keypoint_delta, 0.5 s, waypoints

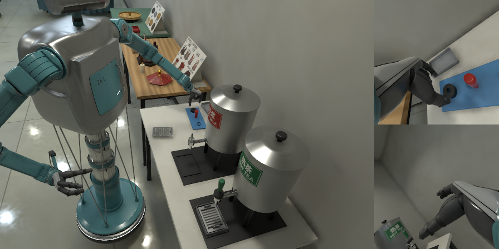R -321 750 574, 99 -13 10, 6 -32 -95, 96, tips 15 -12 123, 21 106 124, 4 106 125. L 129 955 1428, -1 100 -1, -84 -1 -55, 44, tips 15 -6 125, 15 -86 125, 6 -43 74. Base. Camera 1036, 5 63 78, 100 -8 0

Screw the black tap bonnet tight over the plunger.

R500500500 L496549498512501508493500496t500493500i500513500m500500499 B500500500
